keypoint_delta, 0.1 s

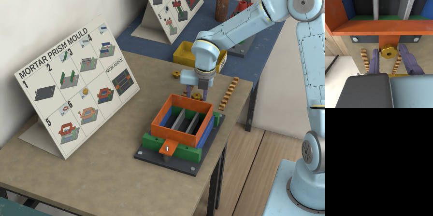R 151 1018 1331, 0 100 0, -99 0 17, 42. Camera 1893, 1 63 78, 100 -2 0

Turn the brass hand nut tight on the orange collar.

R497501509499499526502499471
